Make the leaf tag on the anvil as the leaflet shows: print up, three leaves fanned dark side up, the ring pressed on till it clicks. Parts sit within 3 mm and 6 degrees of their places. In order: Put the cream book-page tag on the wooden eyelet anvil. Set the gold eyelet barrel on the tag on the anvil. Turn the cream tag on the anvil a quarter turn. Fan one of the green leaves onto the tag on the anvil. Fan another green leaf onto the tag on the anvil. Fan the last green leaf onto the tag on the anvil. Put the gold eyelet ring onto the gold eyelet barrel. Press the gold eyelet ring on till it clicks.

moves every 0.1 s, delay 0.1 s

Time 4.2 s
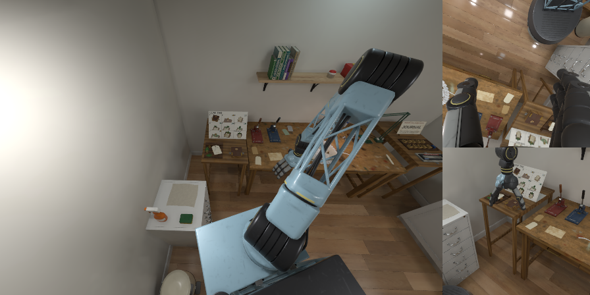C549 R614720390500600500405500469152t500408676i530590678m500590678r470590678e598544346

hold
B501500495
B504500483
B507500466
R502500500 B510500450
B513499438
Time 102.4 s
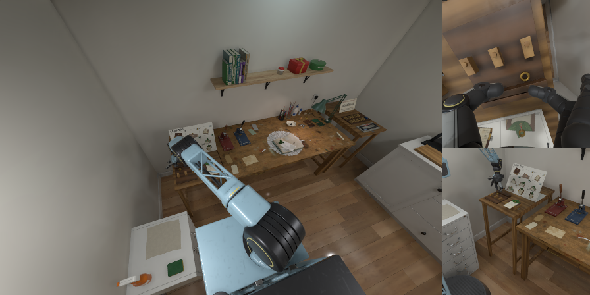C549 R405787440500600500400500495045t500465658i530624657m500533660r470625657e457644368

R491505498500482500500
R495505499500487500500
R499504500500492501500
hold
R501500500
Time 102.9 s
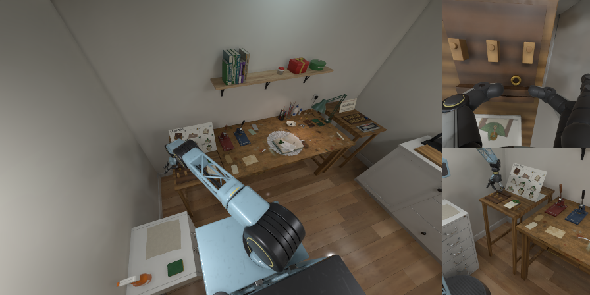C549 R402790439500600500405500470045t500465658i530624657m500533660r470625657e458648368

hold
hold
hold
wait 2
R500506500t500502500m500496500
R499512500t500505500m500495500
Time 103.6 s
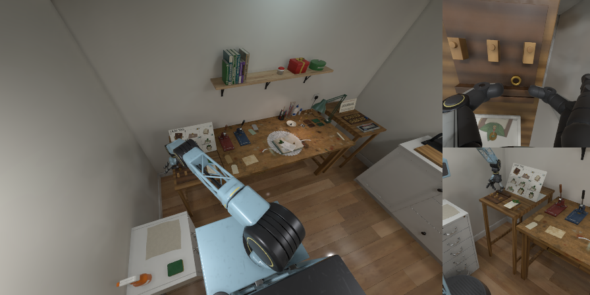C549 R402790439500600500405500470044t500465658i530624657m500533660r470625657e458649368

R500516500t500508500m500495500
R500514501t500506500m500495500
R500511501t500504500m500495500
R500509500t500503500
Rt500500499m500496499
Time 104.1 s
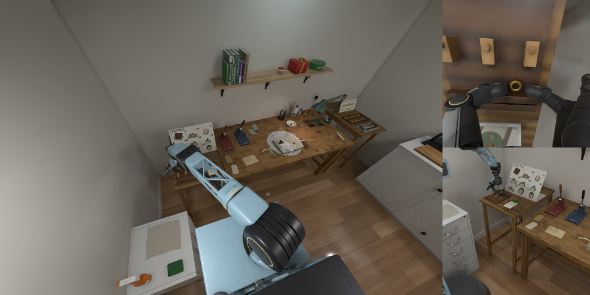C549 R401797439500600500405500470029t500472658i530624657m500525660r470625657e459658367

R500502499t500508496i500495504m500485493r500497503
Rt500501500i500501500m500500501r500500499
Rm500504502r500500499
Rr500502498
Rt500501501m500497502
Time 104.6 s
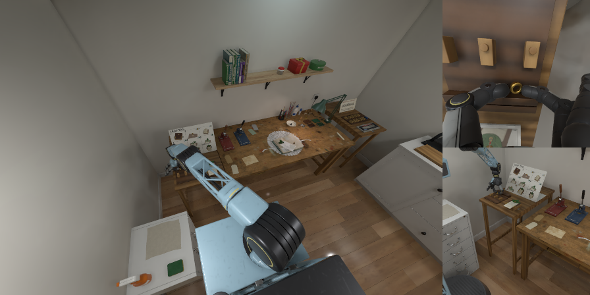C549 R401797439500600500405500470025t500474658i530625657m500523660r470624657e459658367

Rt500506500m500496500
Rm500495500
Rt500505500m500495500
Rt500504500m500495500
Rt500499499i500499501m500498499r500499501
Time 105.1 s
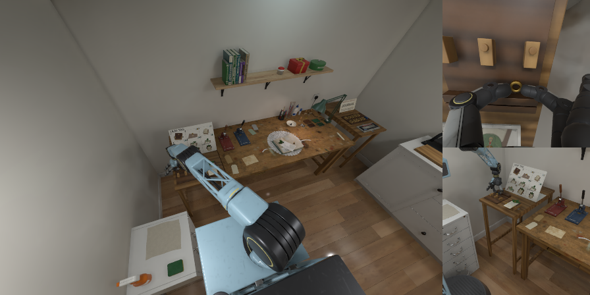C549 R401797439500600500405500470016t500479659i530625657m500518661r470625657e459658367

Rt500501498i500494505m500496497r500493506
Ri500493506
R500498500t500503499i500493506m500495498r500492506
R500495500i500492506r500492506
R500491501i500492506r500492506
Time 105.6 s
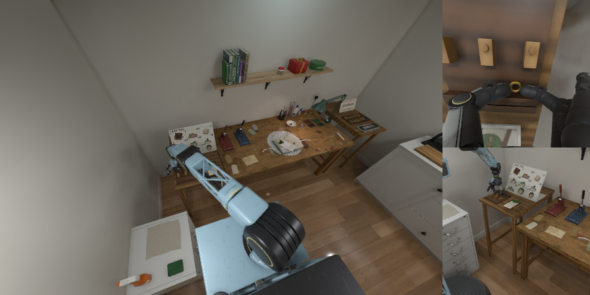C549 R401796439500600500405500470016t500478658i530617664m500517660r470616664e459657367

R501489500r500492505
R501487500i500495504r500493504
R500484500e494480500
R500487500i500499501r500498502
Ri500503498
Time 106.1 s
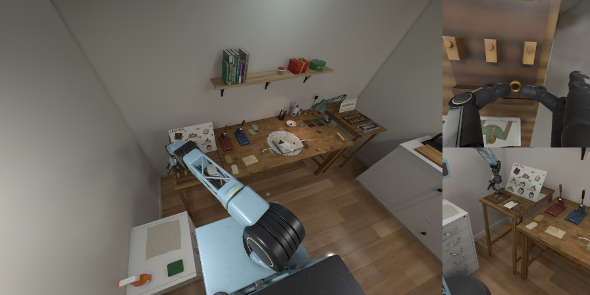C549 R401790439499600500405500470016t500478658i530610669m500517660r470607670e457648367

hold
hold
hold
R507492501
R517486503i500501499r500501499
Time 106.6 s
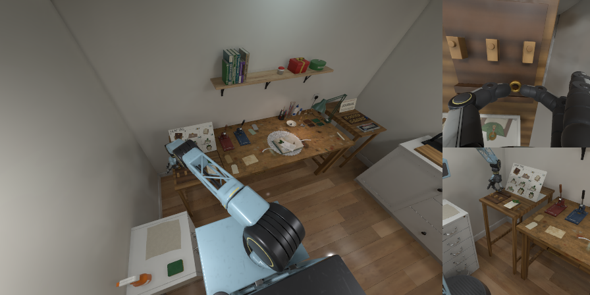C549 R402789439500600500405500470016t500478658i530613667m500517660r470606671e457647368

R532484507
R545490508499500499500
R553493511r500499500
R555494511
R556494511499500500500
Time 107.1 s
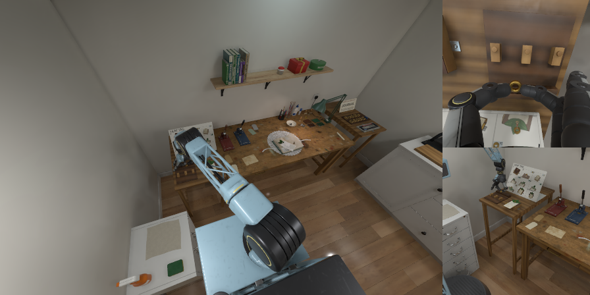C549 R424784444500600500405500470016t500478658i530610669m500517660r470605671e465630376

R556494511e525480518
R556495511
R555495511499500499500
R555494511
R554495511
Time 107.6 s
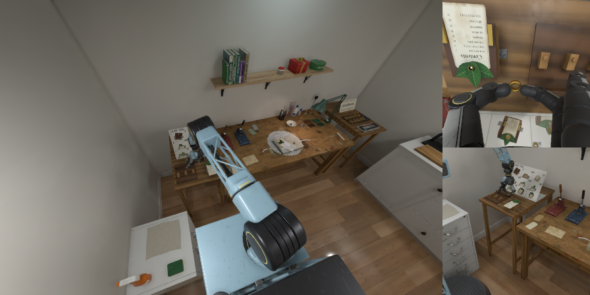C549 R448781449500600499405500470016t500478658i530610669m500517660r470605671e476622383

R549497509
R542499508
R529503505
R518507503499500499500
R507506502
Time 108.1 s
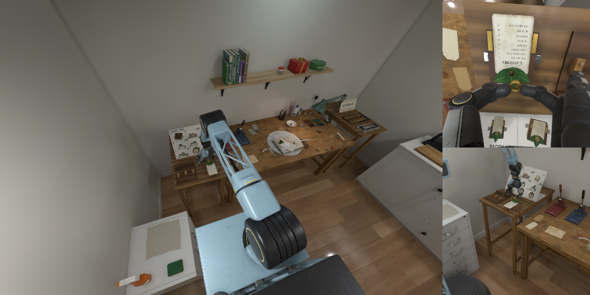C549 R468781453500600498405500470016t500478658i530610669m500517660r470605671e490617389

R502503501
hold
hold
hold
R502504497
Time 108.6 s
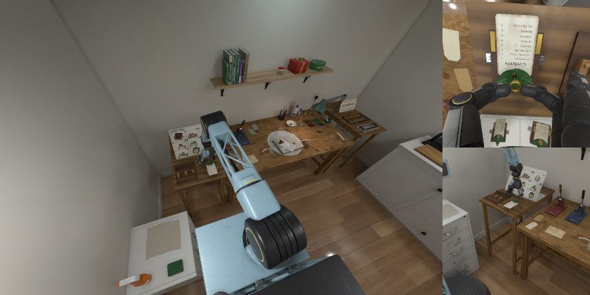C549 R470782453501600498405500470016t500478658i530610669m500517660r470605671e491619390

R504507494501500501500
R505509493
R504508495
R502507496
R501506497
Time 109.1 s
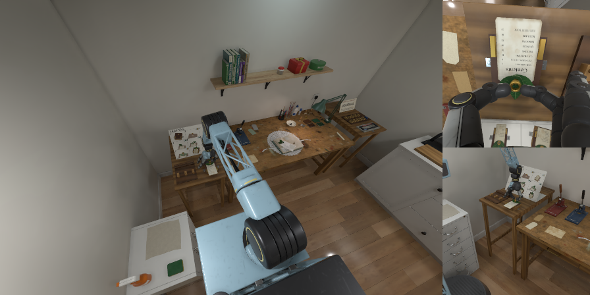C549 R472786451500600499405500470016t500478658i530610669m500517660r470605671e492621390

R500504499
R500503499
R500503500
R500504500
R500504500
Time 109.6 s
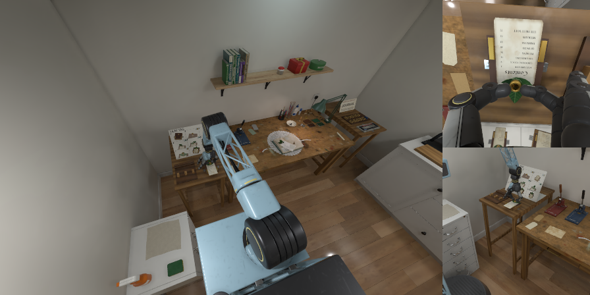C549 R472788450500600499405500470016t500478658i530610669m500517660r470605671e492622391

R500503500
R500502500
hold
hold
hold
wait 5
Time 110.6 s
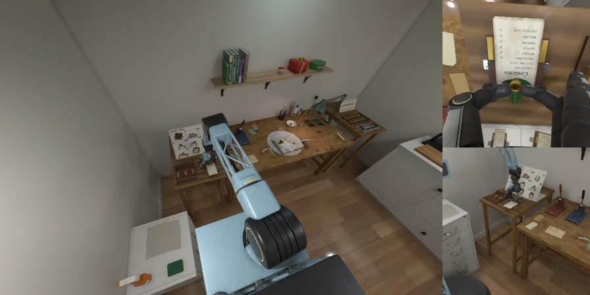C549 R472789450500600499405500470015t500478658i530610669m500517660r470605671e492623391

hold
hold
hold
hold
hold
hold
hold
hold
hold
hold
hold
hold
hold
hold
hold
hold
Rt500504498m500497499
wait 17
Rt500503498
Rt500501500i500502499m500499500
Rt500499500i500501500m500501500
hold
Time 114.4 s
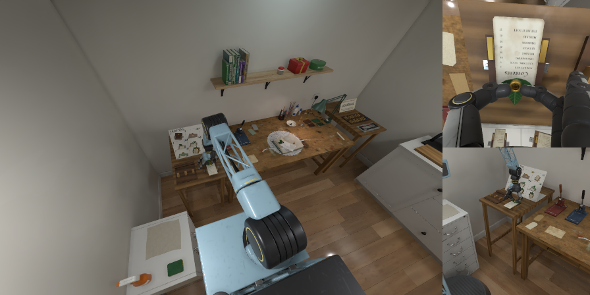C549 R472789450500600499405500470015t500478658i530610669m500517660r470605671e492623391

hold
Rt500498500m500502500
Rt500497500m500503500
Rt500496500m500504500
Rt500498500i500507495r500509495
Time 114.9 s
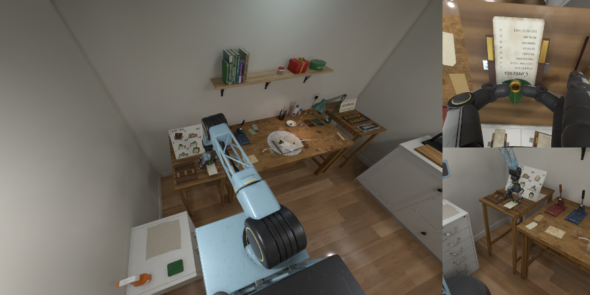C549 R472789450500600499405500470020t500476658i530610669m500520660r470605671e492623391

Rr500513492
R500499500t500501500i500506495r500514490
R500495500i500506495r500509492
R499491499r500507494
R499491499i500507494
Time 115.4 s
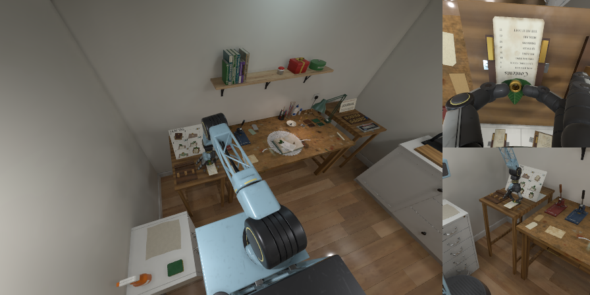C549 R472788450500600499405500470023t500475658i530615665m500522660r470621660e492621390

hold
hold
Ri500505496
hold
R500500500t500503500i500507493m500497500
